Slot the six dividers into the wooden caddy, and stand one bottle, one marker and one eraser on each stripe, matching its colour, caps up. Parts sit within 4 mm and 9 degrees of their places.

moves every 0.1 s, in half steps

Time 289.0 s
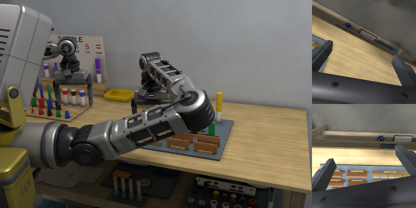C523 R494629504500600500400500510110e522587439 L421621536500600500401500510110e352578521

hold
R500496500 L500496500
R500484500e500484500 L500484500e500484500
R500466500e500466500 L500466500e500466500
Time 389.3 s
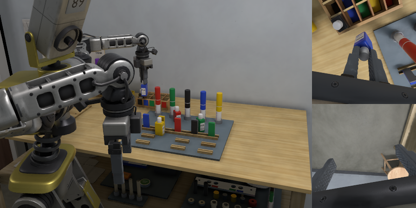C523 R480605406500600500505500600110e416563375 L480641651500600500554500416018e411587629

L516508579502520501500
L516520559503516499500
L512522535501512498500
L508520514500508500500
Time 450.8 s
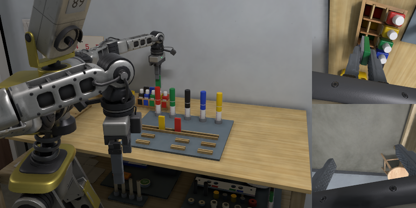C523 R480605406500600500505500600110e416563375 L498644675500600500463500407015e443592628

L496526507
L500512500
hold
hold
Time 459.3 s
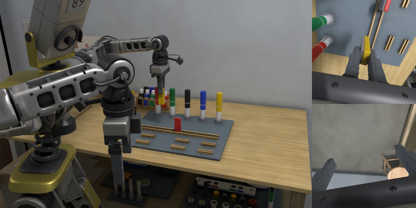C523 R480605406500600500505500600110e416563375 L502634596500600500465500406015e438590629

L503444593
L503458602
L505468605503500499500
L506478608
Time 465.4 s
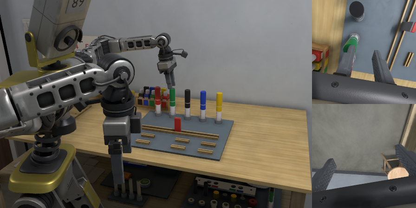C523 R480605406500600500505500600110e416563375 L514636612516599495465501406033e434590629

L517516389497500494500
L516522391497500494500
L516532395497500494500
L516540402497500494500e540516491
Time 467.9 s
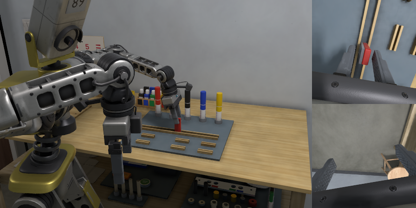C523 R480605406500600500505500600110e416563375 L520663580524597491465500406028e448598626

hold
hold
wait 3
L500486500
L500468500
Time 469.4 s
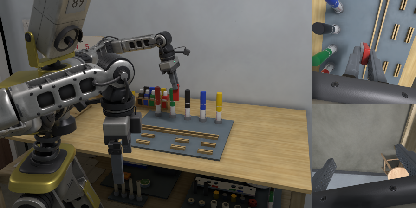C523 R480605406500600500505500600110e416563375 L518629594524597491465500406015e440590629

L494458604
L492468607
L493480610
L494486613
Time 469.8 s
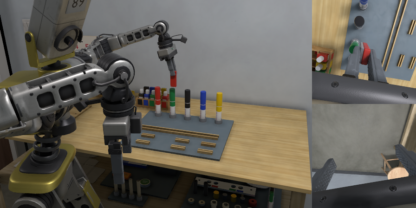C523 R480605406500600500505500600110e416563375 L517620619524597490465500406015e435589629

L494494613503502499500
L492500612
L492510612
L493520610
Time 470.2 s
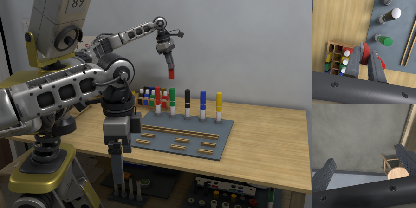C523 R480605406500600500505500600110e416563375 L515620641524597491464500407015e436589629

L493536605
L496552597
L496572581
L497586563
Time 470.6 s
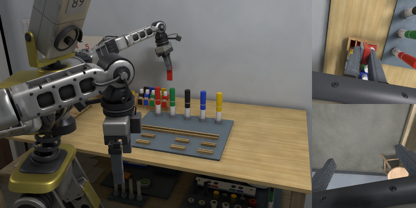C523 R480605406500600500505500600110e416563375 L514628662524597490464500407015e443591628

L499584541
L501574522e515510498
L499554509
L501532503
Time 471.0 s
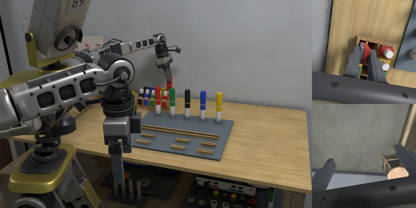C523 R480605406500600500505500600110e416563375 L514646670524597491464500407015e446594627

L500516500
hold
L500500500
hold
L500500500
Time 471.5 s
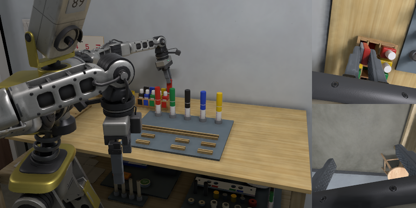C523 R480605406500600500505500600110e416563375 L513648670524597491464501407015e447594627

L501504498
L501508498
L500510500
L500510500
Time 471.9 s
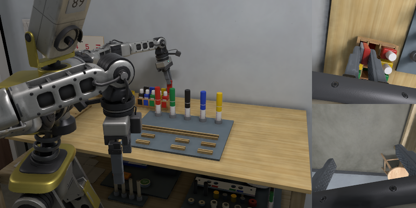C523 R480605406500600500505500600110e416563375 L514650670524597491464501407015e447595627

L500512500
L500514500
L500518500
L500522500
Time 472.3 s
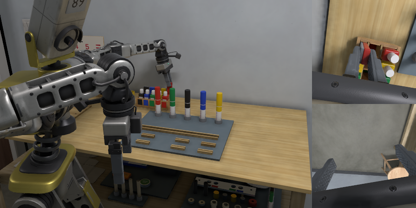C523 R480605406500600500505500600110e416563375 L514654670524597491464501407015e447595626

L499526502
L499530502
L500530500
L501526498
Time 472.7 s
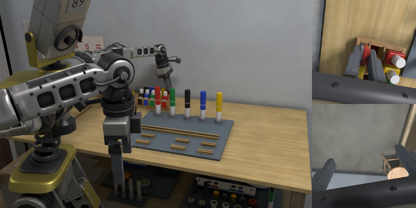C523 R480605406500600500505500600110e416563375 L513659670524597491464500407015e448597626

L500518500
L500512500
hold
hold
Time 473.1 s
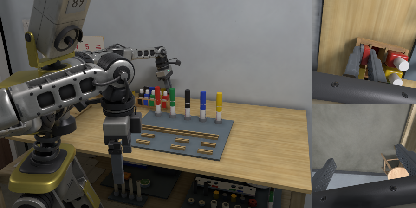C523 R480605406500600500505500600110e416563375 L514662670524597491464500407015e449599626

hold
L500500500500502500510
L500500500500502500509
L500500500500500500500
hold
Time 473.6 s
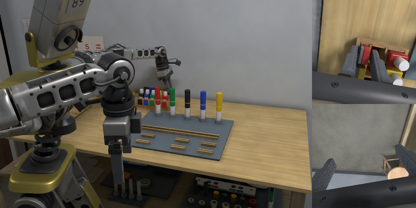C523 R480605406500600500505500600110e416563375 L514662670524597491463500407024e449599625

hold
hold
hold
hold
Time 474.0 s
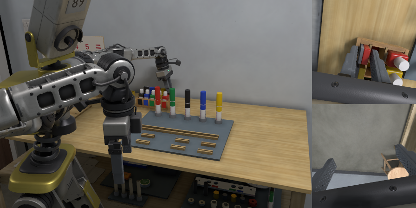C523 R480605406500600500505500600110e416563375 L514662670524597491463500407024e449599626

hold
L500488500
L500474500
L500458496502498501500
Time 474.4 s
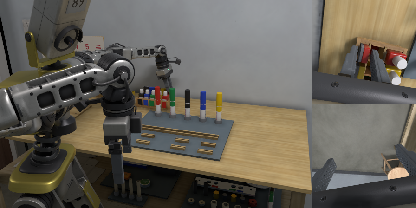C523 R480605406500600500505500600110e416563375 L514660670524597491463501407024e448598626

L504450486501496503507
L512446463500492507500
L522448439501490510508
L528454421503490511500
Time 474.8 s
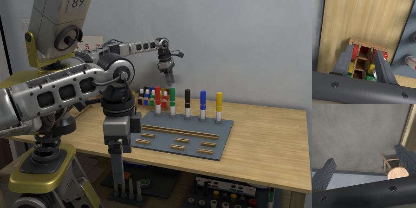C523 R480605406500600500505500600110e416563375 L516648663520598493468500405039e444594627

L529462415503488511505
L531466412503488511500
L532468410503488511500
L532468410502488513500
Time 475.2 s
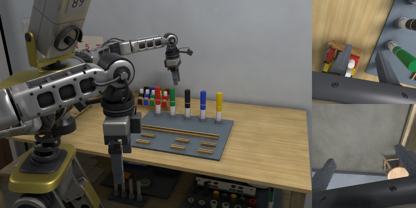C523 R480605406500600500505500600110e416563375 L523640644513599498476501403044e446593627

L531470412500486512500
L530472413500486512500
L528474417501488510500
L525482426501492510500
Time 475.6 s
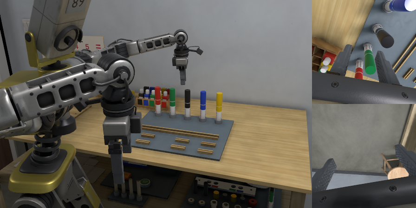C523 R480605406500600500505500600110e416563375 L528635627505600499485500401044e456593623

L521492441500492507500
L513502462500494504500
L507510481500498504500
hold
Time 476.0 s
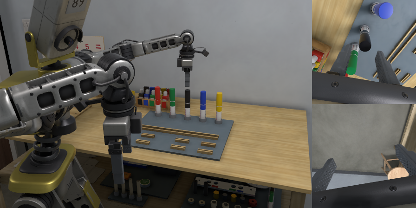C523 R480605406500600500505500600110e416563375 L532633616501600500490500400044e462594620

L501504498
hold
hold
L500508500
L498520499
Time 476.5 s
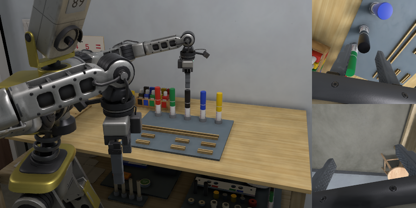C523 R480605406500600500505500600110e416563375 L532635616500600500490500401044e462594620

L497530501
L499536502
L500538500
L501540498
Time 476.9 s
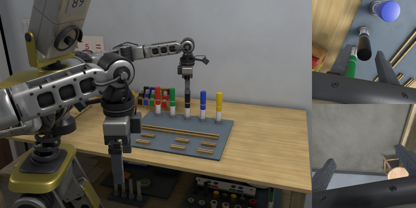C523 R480605406500600500505500600110e416563375 L532642616500600500490500401044e461597620

L500536500e496502502
L500530500
L502520501
L500514500
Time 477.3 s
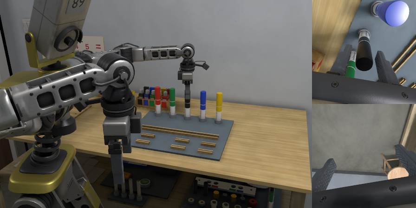C523 R480605406500600500505500600110e416563375 L532649616500600500490500401044e460597620

L500508500
L500504500
L500502500
L500502500501500498473
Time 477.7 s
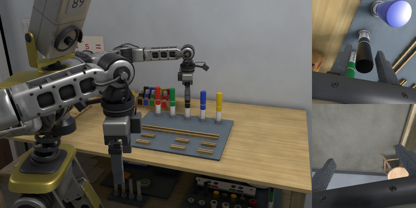C523 R480605406500600500505500600110e416563375 L532650616500600500490500401044e460598620

L500500500
hold
hold
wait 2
L500486500
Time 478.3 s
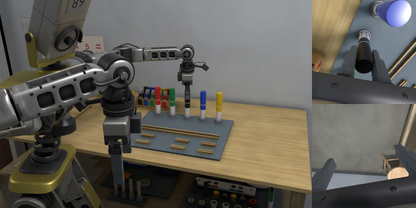C523 R480605406500600500505500600110e416563375 L532650616500600500490500401026e460598621

L500472500
L500456504
L498444515
L493440543
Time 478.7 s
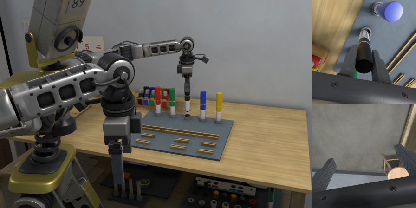C523 R480605406500600500505500600110e416563375 L532640618501600500490500401026e460595621

L488444572500502500500
L482456589
L474466594500502500500
L467474595500502500500
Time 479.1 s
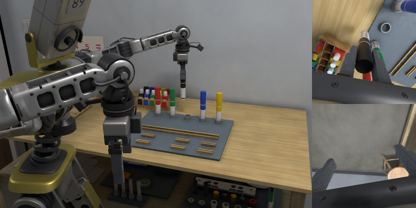C523 R480605406500600500505500600110e416563375 L528631635501600500489500401026e459592622

L459478592500502500500
L450480589
L443482585502502501500
L434484580502504501500
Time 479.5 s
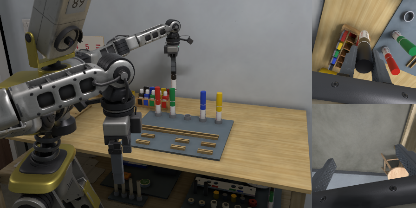C523 R480605406500600500505500600110e416563375 L516626656500600500487500401026e455589624

L428486571
L418486563501502498500
L414486556
L409490548500502500500
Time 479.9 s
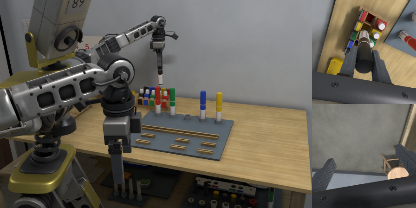C523 R480605406500600500505500600110e416563375 L499624670501600500485500401026e444588628

L407498540
L409512532502502501500
L419526524500502500500
L448542513
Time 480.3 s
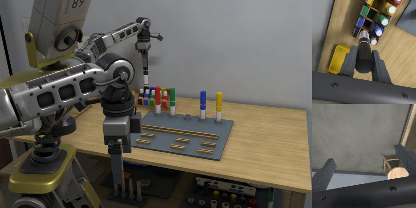C523 R480605406500600500505500600110e416563375 L480627676501600500484501401026e428588630

L476552505
L495544501
L497528501
L500512500
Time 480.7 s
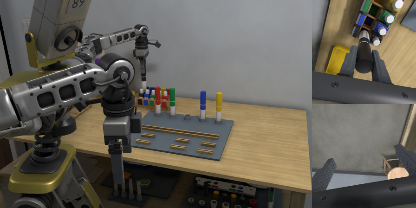C523 R480605406500600500505500600110e416563375 L479635676501600500484500401026e423588630

hold
hold
L500504500501502503500
L500510500
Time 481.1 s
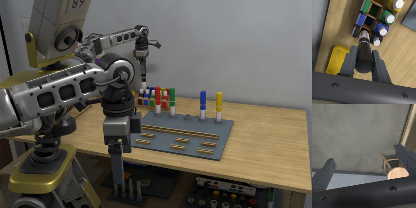C523 R480605406500600500505500600110e416563375 L479636676500600500483500401026e423588630

L501512498
L501510498
L500510500
L499512502
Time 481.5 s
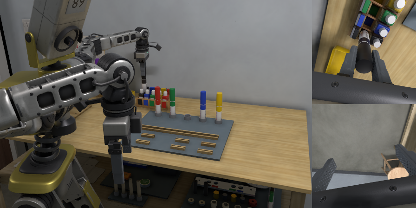C523 R480605406500600500505500600110e416563375 L479638676500600501483500401026e423588630

L500518500
L500522500
L500526500
L500530500
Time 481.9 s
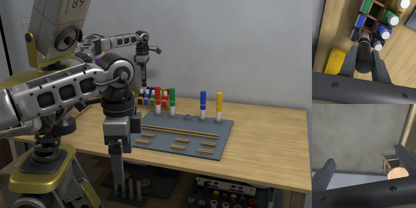C523 R480605406500600500505500600110e416563375 L479644676500600500483500401026e423588630

L500530500
L500526500
L500518500
L500510500
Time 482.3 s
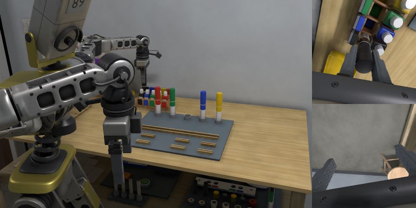C523 R480605406500600500505500600110e416563375 L479649676500600500483500401026e423588630

L500504500
hold
hold
L500500500500500500510
L500500500500500500508
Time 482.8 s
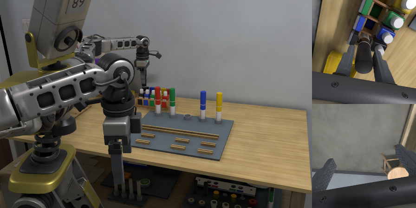C523 R480605406500600500505500600110e416563375 L479649676500600501483501402036e423588630

hold
hold
hold
hold
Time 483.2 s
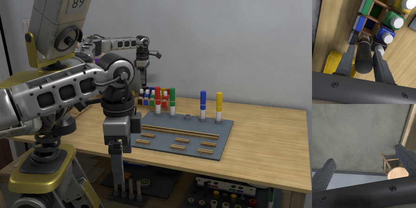C523 R480605406500600500505500600110e416563375 L479649676500600501483501402034e423588630

hold
hold
L500486500
L500470500
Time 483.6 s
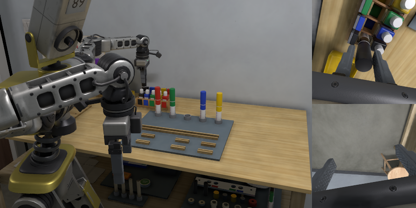C523 R480605406500600500505500600110e416563375 L479647676500600500483500402034e423588630

L500456500
L501446498
L511436490500502500500
L526436476500504500506
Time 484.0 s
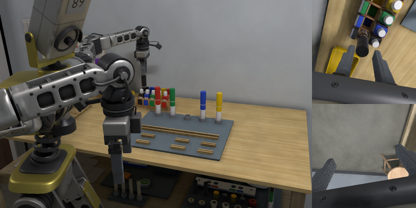C523 R480605406500600500505500600110e416563375 L480635675500600501482501402034e423587630

L551448453500504500500
L571464435500506500506
L579482426499506502500
L580492424499506502500
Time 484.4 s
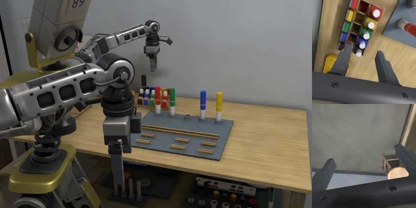C523 R480605406500600500505500600110e416563375 L495628661500600501478500402044e430588630

L583500423500506500500
L583502423500506500500e556504491
Re500498500 L583504423500506500500e561500487
L583504423498506499500
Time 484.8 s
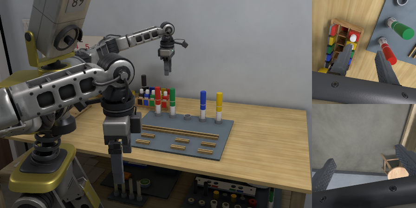C523 R480605406500600500505500600110e416563375 L511629646499600501474501403044e443589628

L583504423498506499500
L581506422500506500500
L581506422500506500500
L583504423500506500500
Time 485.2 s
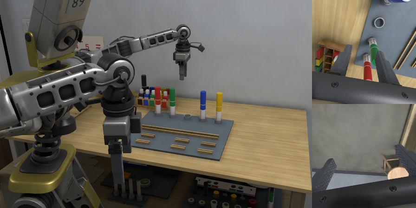C523 R480605406500600500505500600110e416563375 L530630628499600500469500405044e458590622

L582504425500506500500
L579506426
L568510436501504498500
L557516448501504498500
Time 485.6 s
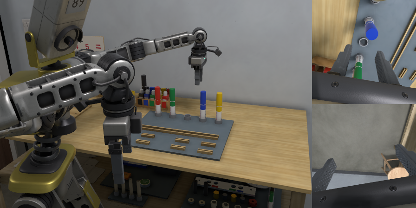C523 R480605406500600500505500600110e416563375 L546631613499600501466500406044e474590611

L535518468498504499500
L516518484
L505512496
hold
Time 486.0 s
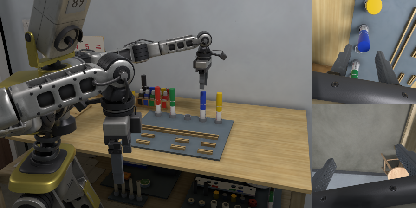C523 R480605406500600500505500600110e416563375 L550634609500600500465500406044e479591607

L500500500
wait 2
L500508500
L500518500501500498500
L500530500
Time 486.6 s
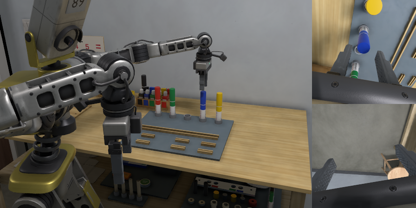C523 R480605406500600500505500600110e416563375 L550636609500600500465500406044e478592607

L500536500
L500540500
L502538501
L500534500
